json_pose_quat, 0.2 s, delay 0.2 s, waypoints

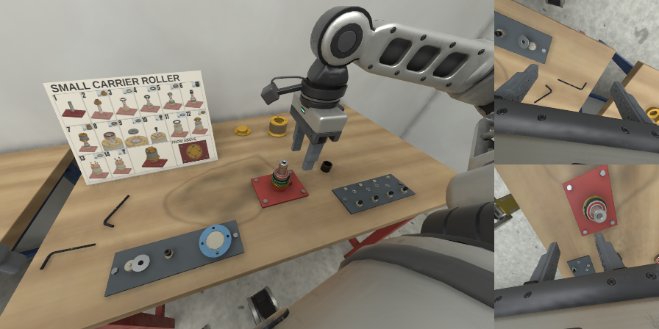R 306 -271 178, 0 0 -100, 95 -30 0, 54. L 305 265 182, 0 0 -100, 0 100 0, 110. Base. Camera 113 -36 419, 64 -32 -70, -45 -89 0
{"right": {"position": [0.306, -0.271, 0.178], "rotation": [0.001, -0.807, -0.591, 0.001], "gripper": 0.054}, "left": {"position": [0.305, 0.265, 0.182], "rotation": [0.000, 0.001, -1.000, 0.001], "gripper": 0.110}, "base": [0.000, 0.000, 0.000]}

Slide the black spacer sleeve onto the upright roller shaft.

{"right": {"position": [0.324, -0.347, 0.131], "rotation": [0.002, -0.808, -0.589, -0.001], "gripper": 0.051}, "left": {"position": [0.305, 0.265, 0.183]}}
